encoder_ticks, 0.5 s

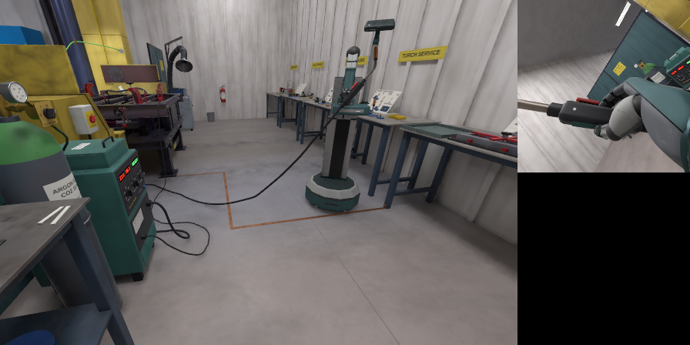R joints 4 26 138 -91 84, 597 -4 1195, 82 54 18, 50 -83 25, 34, tips 6 23 123, 20 70 125, 5 75 125. Torso joints 675. Base. Camera 2230 -154 1296, -87 -27 -41, -29 96 0
2094,2345,3617,1012,3009,34,6,23,123,20,70,125,5,75,125,675,0,0,2048

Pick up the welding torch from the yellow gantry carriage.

2090,2344,3615,1005,3008,20,17,52,115,21,53,120,4,64,123,676,-99,-12,2206
